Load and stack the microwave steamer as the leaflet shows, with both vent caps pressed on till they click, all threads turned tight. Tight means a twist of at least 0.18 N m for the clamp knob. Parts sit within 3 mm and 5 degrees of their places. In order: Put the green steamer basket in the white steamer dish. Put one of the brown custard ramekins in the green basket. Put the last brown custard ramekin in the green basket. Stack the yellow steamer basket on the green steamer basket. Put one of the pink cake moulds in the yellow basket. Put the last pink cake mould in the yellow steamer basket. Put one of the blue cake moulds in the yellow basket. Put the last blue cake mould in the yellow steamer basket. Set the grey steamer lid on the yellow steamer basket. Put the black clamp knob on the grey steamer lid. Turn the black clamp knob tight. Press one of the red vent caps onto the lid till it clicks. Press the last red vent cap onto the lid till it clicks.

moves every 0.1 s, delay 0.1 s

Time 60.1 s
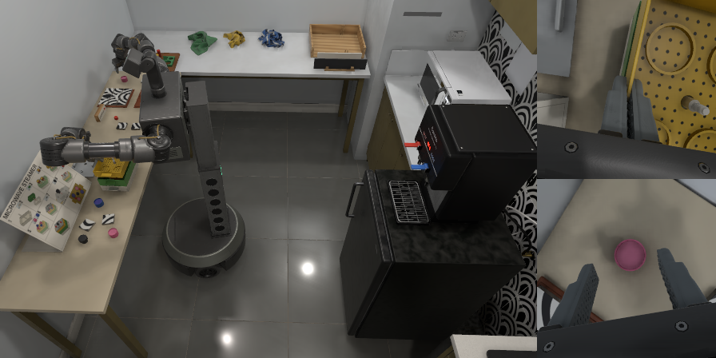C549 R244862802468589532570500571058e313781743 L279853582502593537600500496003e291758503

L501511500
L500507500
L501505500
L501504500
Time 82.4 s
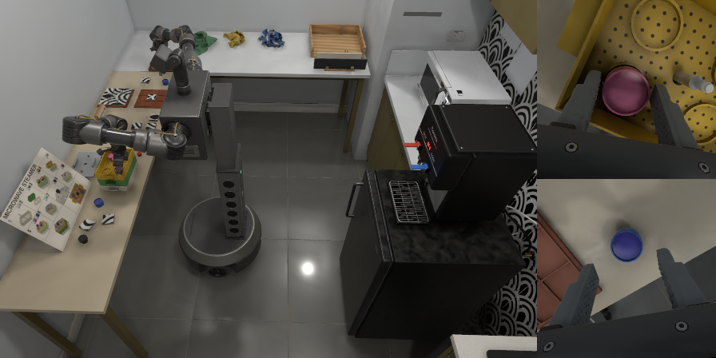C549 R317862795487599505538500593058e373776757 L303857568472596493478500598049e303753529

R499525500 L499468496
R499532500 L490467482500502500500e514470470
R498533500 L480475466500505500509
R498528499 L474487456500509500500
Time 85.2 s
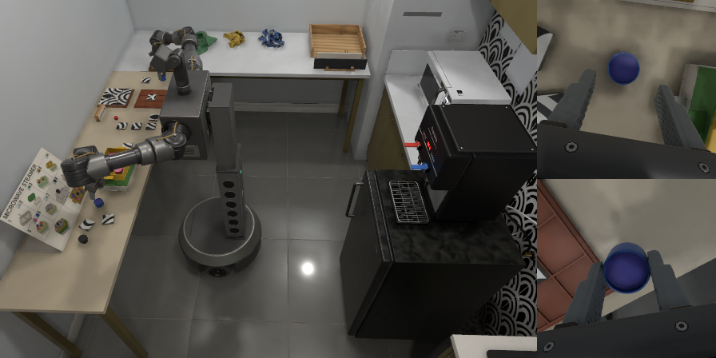C549 R315863782487599505533500594041e379778758 L283861534471595504512500599058e318762481

R495491445499494500500
R496493443499494500500
R497493442499493500500
R497493442500493500500
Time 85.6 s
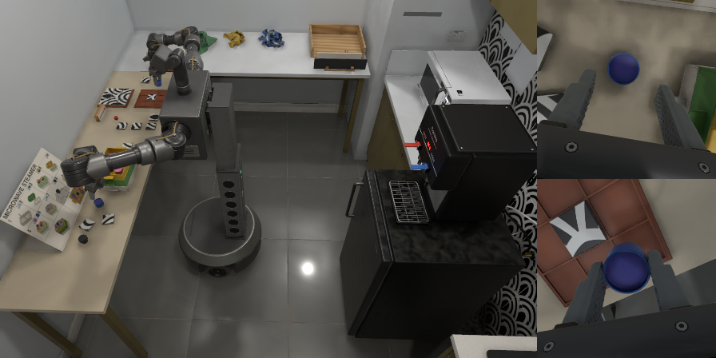C549 R314860758486599504524500597041e382778759 L283861534471596503512500599058e318762481

R496494443500493499500
R496494443499493499500
R496494442499492500500e478491496 Le500500501
R496494442499492500500
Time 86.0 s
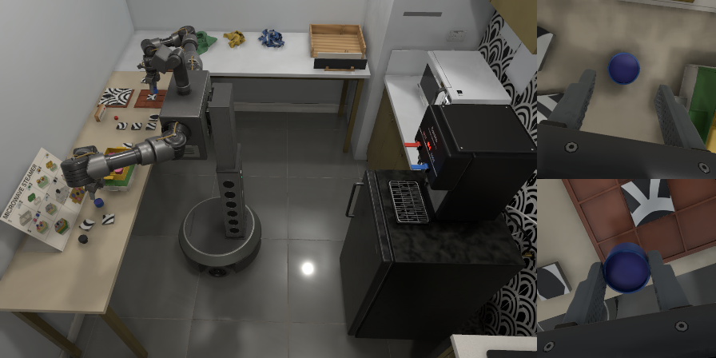C549 R312857734486599503514499599041e375776758 L283861534471596503512500599058e318762481

R496493443499492499500
R497494443499493499500
R497494443499493500500
R496494442499492500500e457485481
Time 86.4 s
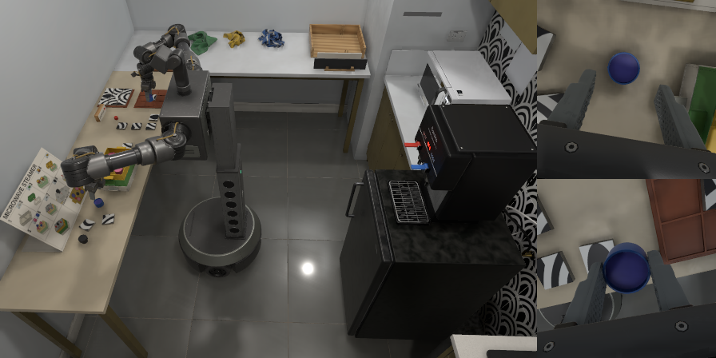C549 R311854711485599501503500600041e360771753 L283861534471596503512500599058e318762481

R496493443499491499500e452478474
R497492444500492499500e451478470
R497493443500492500500e451482466
R496494444499492500500e454486462
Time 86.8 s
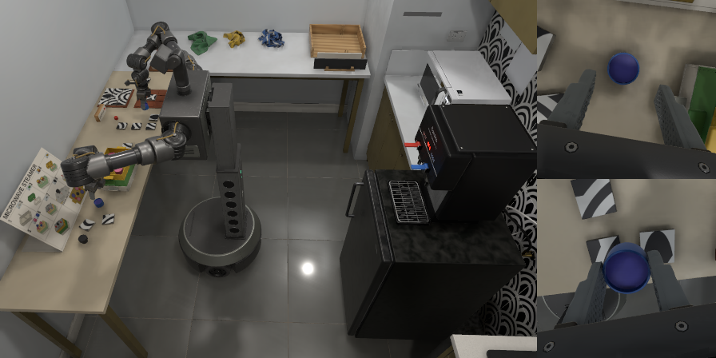C549 R310851686486599499491499600041e340763740 L283861534471596503512500599058e318762481

R496493444499492500500e455487457
R497493444499492500500e458487455
R497493444500493500500
R497493444500493500500
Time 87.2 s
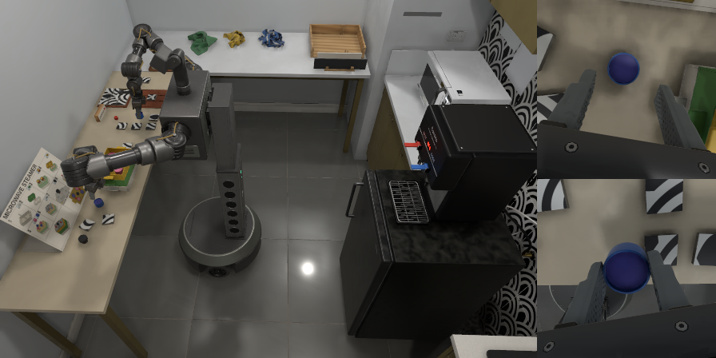C549 R308848662486599497480500598041e321757720 L283861534471596503512500599058e318762481

R496492444500492500500
R496493444499492500500
R497493445499493500500e479490447
R497493444499493500500e483490445
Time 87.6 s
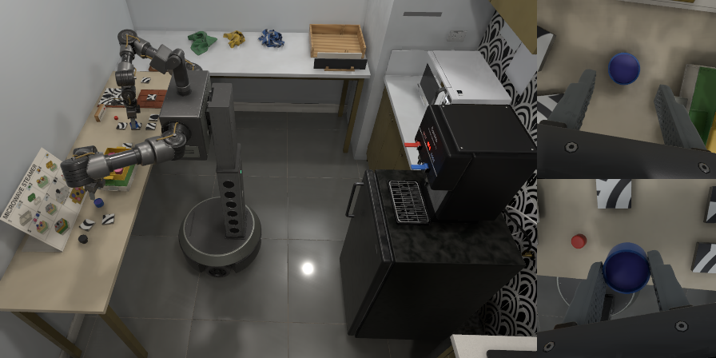C549 R307845638487599496469500595041e310753697 L283861534471596503512500599058e318762481

R496492445500493500500
R496493444500494500500
R496493445500494500500
R497494444499494500500
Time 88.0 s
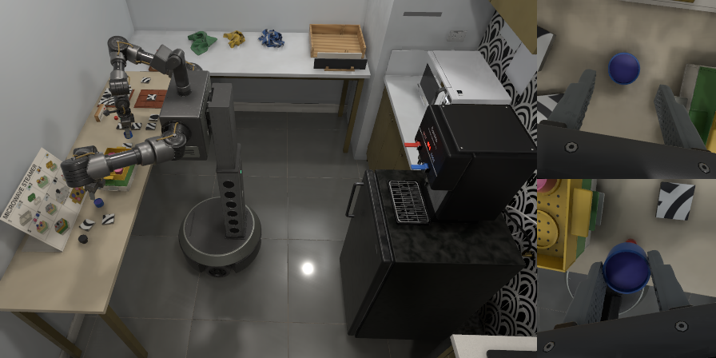C549 R306842615487599495460500592041e305751674 L283861534471596504512500599058e318762481

R497496445499494500500
R497500449500495500500e501499451
R497510461500497501500 L500500500
R498518477499498501500
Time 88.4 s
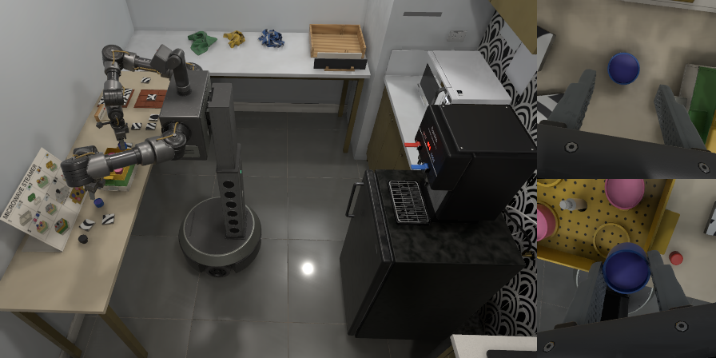C549 R305843594488599494454499589041e305751654 L283861534471595504512500599058e318762481

R499515490
hold
hold
hold
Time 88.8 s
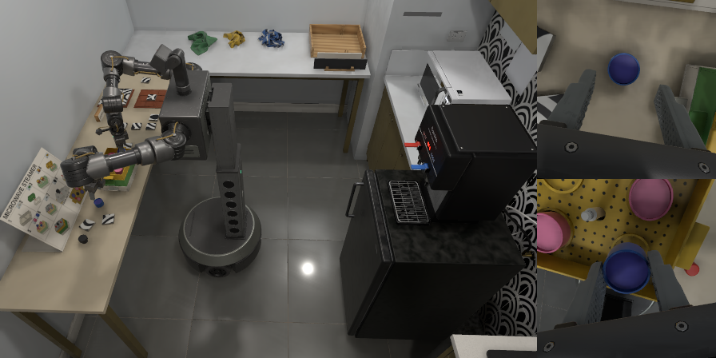C549 R304847591488599493453500588041e305755651 L283861534471596503512500599058e318762481

hold
hold
R500510502
R501519502
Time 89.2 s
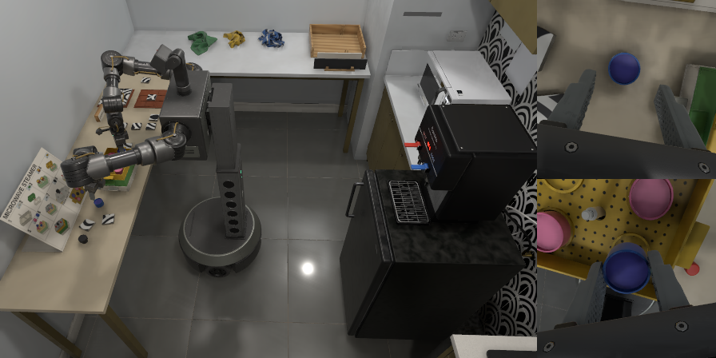C549 R304848591487599493453500588041e304756651 L283861534471596504512500599058e318762481

R501520501
R500516500
R500513500
R500510500
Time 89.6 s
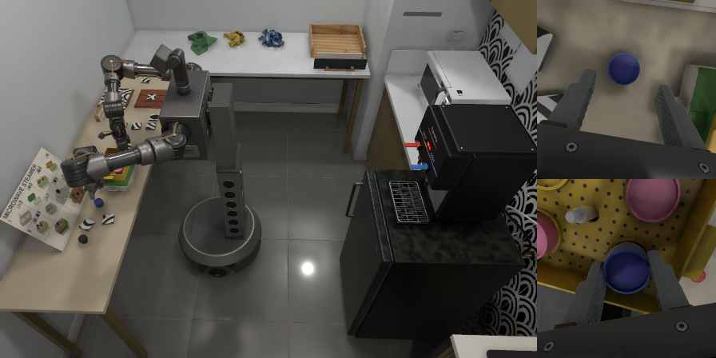C549 R305856591488599493453500588041e303762650 L283862534471596504512500599058e318762481

R500506501
hold
hold
R500501501500500500510
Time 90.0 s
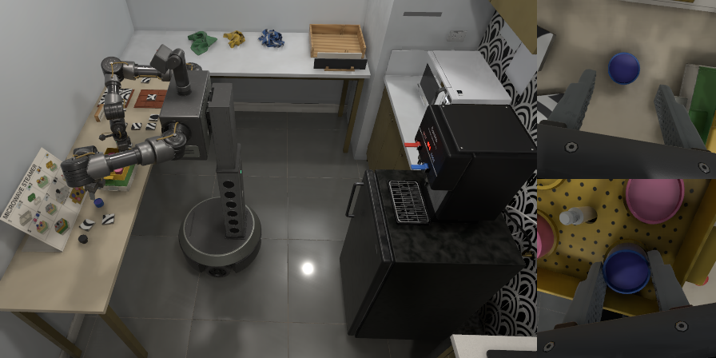C549 R305857591487599493453500588041e303762650 L283861534471595504512500599058e318762481

R500501501500500500508
hold
R500500500
R501497500 L500502500
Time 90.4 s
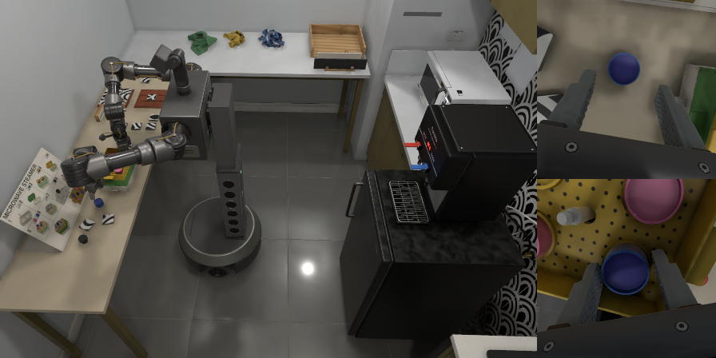C549 R304857592487599493453500588049e303763650 L283862534471596504512500599058e318762481

R500483500 L498513500
R496469501 L496525500e496523500
R482467505500496501500 L495532500e497532498
R469475510500491501485 L494533500
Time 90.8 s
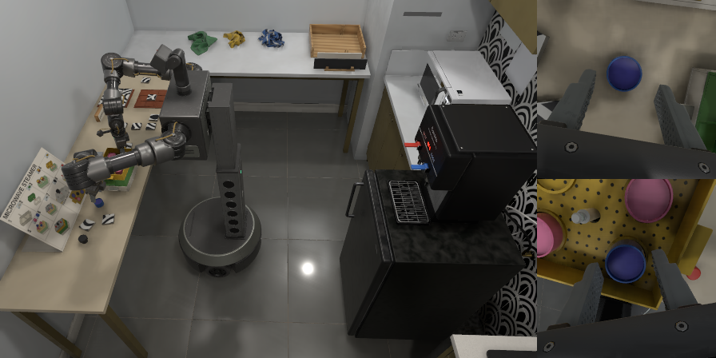C549 R302847592487599493451500587049e304755653 L282870534471596504512500599058e316771481

R462485512498487502500 L495529501
R462493512497484503500 L496521501
R464497511497482504500 L498511501
R468499509497481504500 L500503500
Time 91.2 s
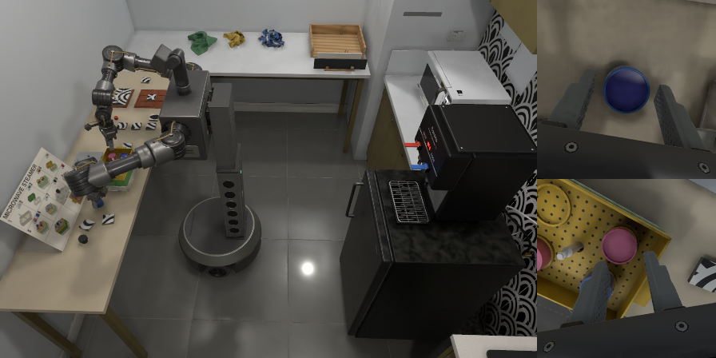C549 R286843597486598486433500574034e304754663 L280880534471596503512500599058e315778483

R470499508497482504500 L501500500
R472499508497483503500e501499515
R482499505498489502500e501499509
R493499502e500501504
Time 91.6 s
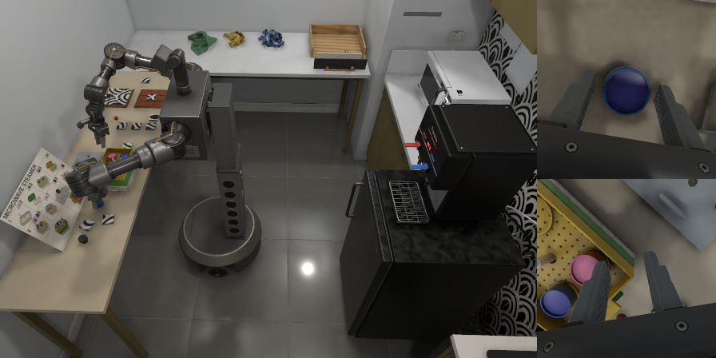C549 R275843600486597479418500557034e304754669 L280880534471596504512500599058e315778483

Re500500501
hold
hold
hold
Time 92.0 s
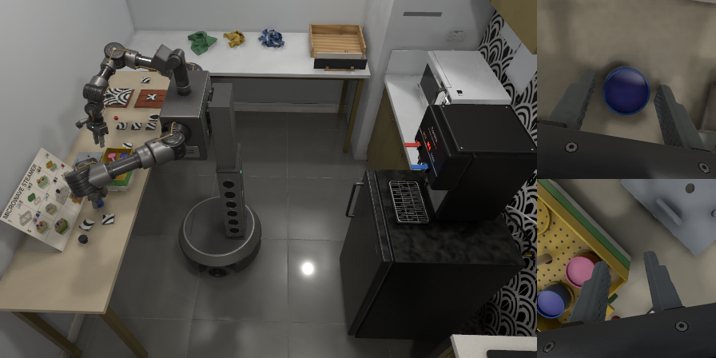C549 R275843600485597479418500557034e304754669 L280880534471595504512500599058e315778483

hold
hold
R501500501
hold
hold
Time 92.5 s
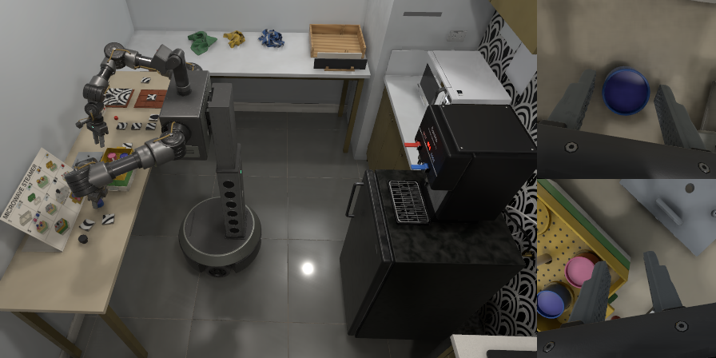C549 R275843600485597479418500557034e304754669 L280880534471596504512500599058e315778483

hold
L500500500500500500480
hold
hold
hold
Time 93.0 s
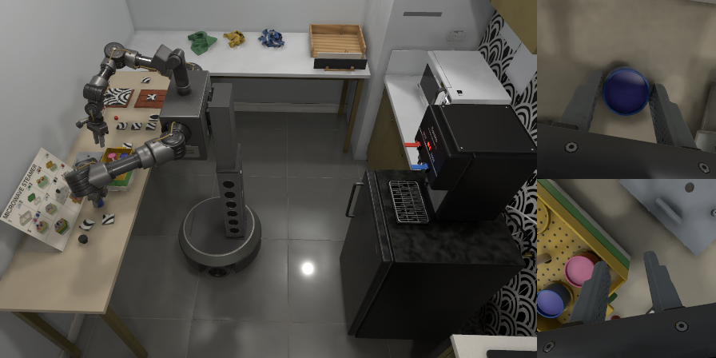C549 R275843600485597479418500557034e304754669 L280880534471596504512500599041e315778483

R494503501499496500500 L500491500
R484509504498491501500 L500475500500500500497
R477512507497487502500 L500459501
R475513508496484502500 L500451501500499500500
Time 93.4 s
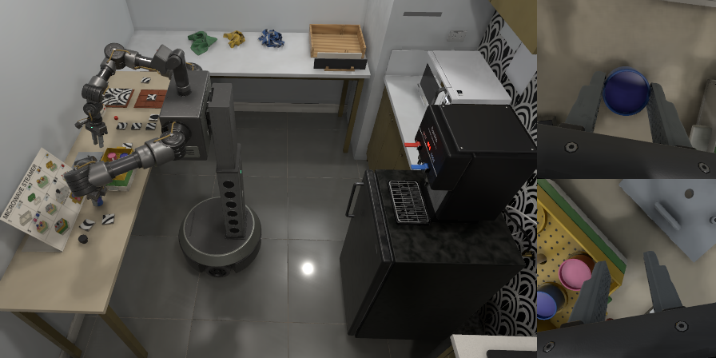C549 R270845601487596476413500549034e303757671 L280873534470595504513500599041e317772481

R476513507496483502500 L500447502500498500500e506461500
R478513507496483502500 L501447505500498499500e505460505
R478513505496483502500 L503451514500498499500e501464513
R478516506496483501500 L506458527500497500500e495468524
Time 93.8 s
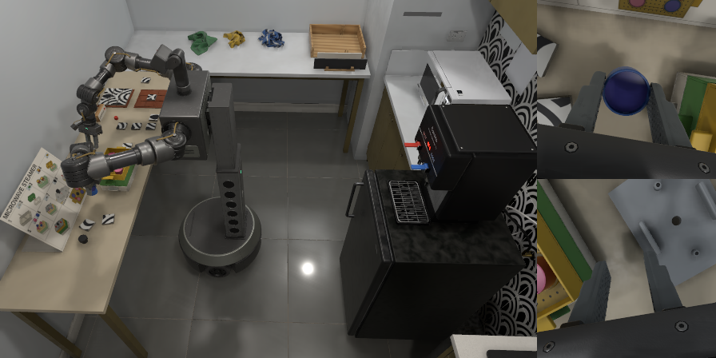C549 R260851604491594468404500526034e302763672 L280851535471596503510500599041e319756483

R481519504496484501500 L509470540499497500500e487474536
R486523501496486501500 L510484548499497500500e481483546
R492519499497489501500 L511495552500498500500e480489551
R497510500 L511503551500498500500e481495553
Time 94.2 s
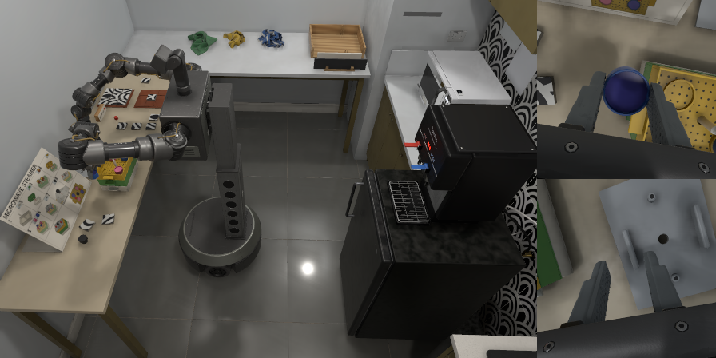C549 R253860605499592462400500504034e301771668 L284840553470595501506500600041e312748500

L509510541500498500500e484503545
L507518528e487512531
L504518515e492512517
L501511505
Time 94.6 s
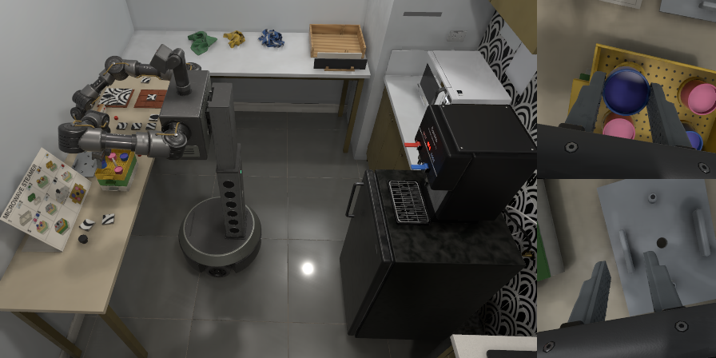C549 R253861605499592461400500502034e301771668 L287845568470595500504501600041e306751515

hold
hold
hold
hold
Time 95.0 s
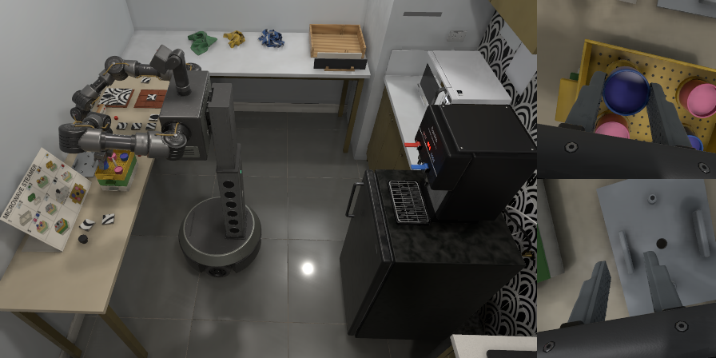C549 R253861605499592461400500502034e301771668 L287847569470595501504500600041e306751515

L500508499
L499517499
L500519499
L500516499
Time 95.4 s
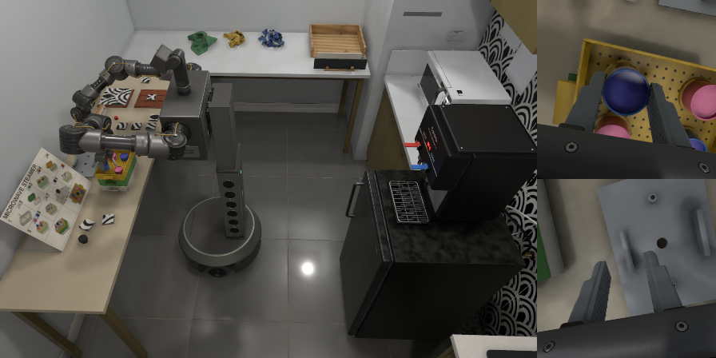C549 R253861605499592461400500502034e301771668 L287852569470595501504500600041e304756516

L501513500
L500510501
L500505501
hold
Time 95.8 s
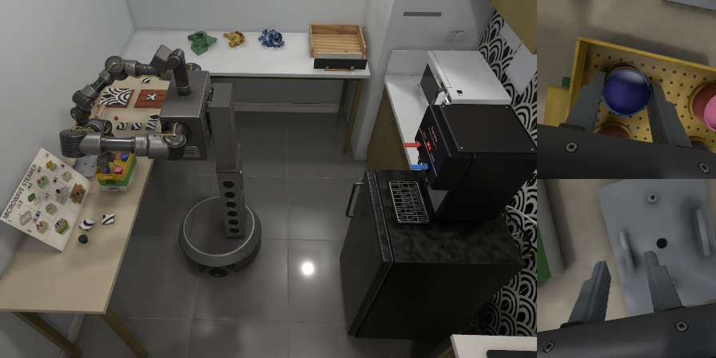C549 R253861605499592461400500502034e301771668 L287857569470595501504500600041e304759516

hold
L500500500500500500508
hold
hold
hold
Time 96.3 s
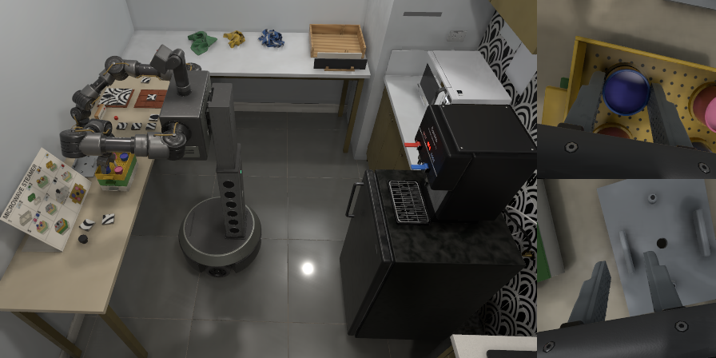C549 R253861605499592461400500502034e301771668 L287857569470595501504500600049e304759516

hold
hold
R501507499500499500500 L500490499
R502520496500498500500 L500473498
R502530494500497500500 L499467487500498499500
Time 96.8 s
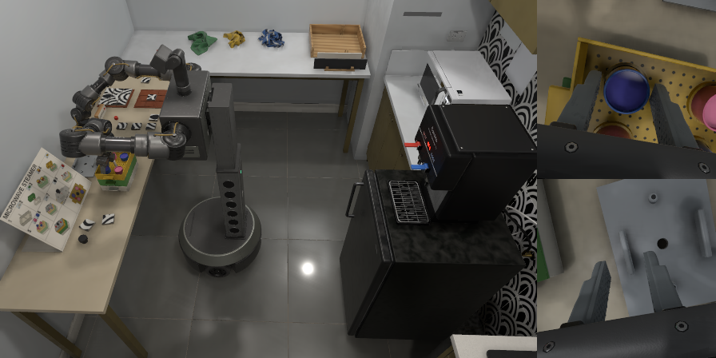C549 R253865604500592461400500500034e301774667 L287852568470595501504500600049e305756515

R502534493 L497475466500493498500
R501531493500498500500 L496489450501488496500e516490457
R500526494 L495500444501484495500
R500517496 L495505445501482495508
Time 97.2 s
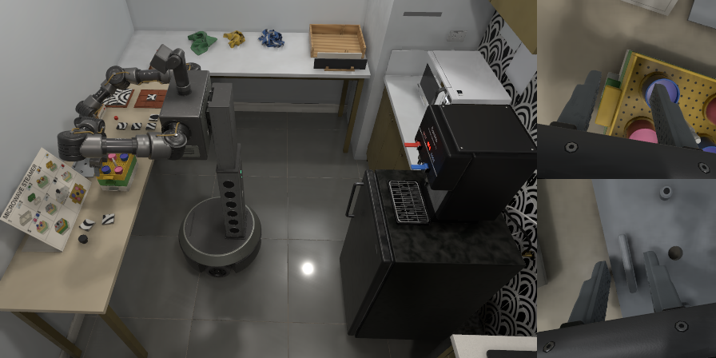C549 R253878601502592461400500497034e301784661 L285845550475597497488500599049e311751499

L496506449500481495500
R500501501 L497506452501481495500
L497506453501481495500
L498505463501485496500
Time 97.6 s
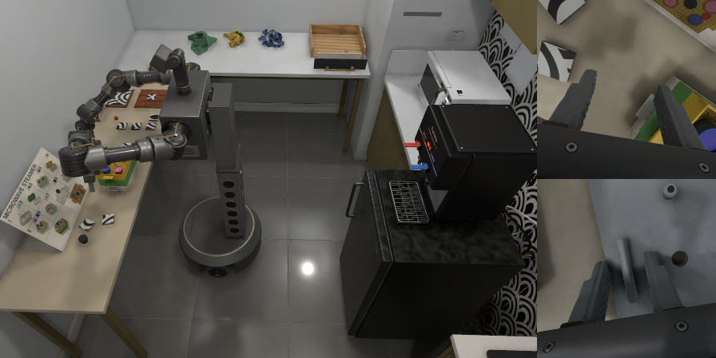C549 R254880601501592461400500497034e301785660 L284848529484598493461500592057e318755484

L499502481
hold
hold
L500500502
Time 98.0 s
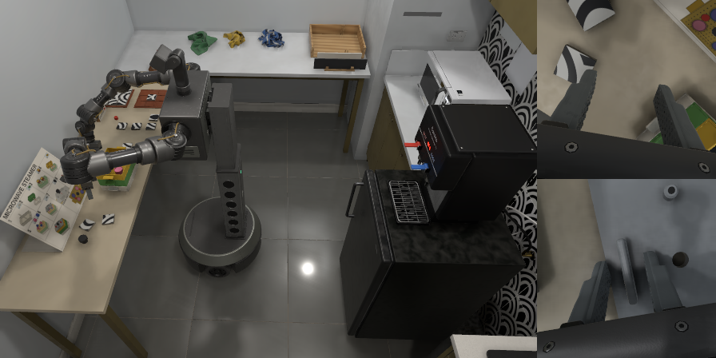C549 R254880601501592461400500497034e301785660 L284849524486599493455500589057e320756481

hold
hold
R500499499
L500500500
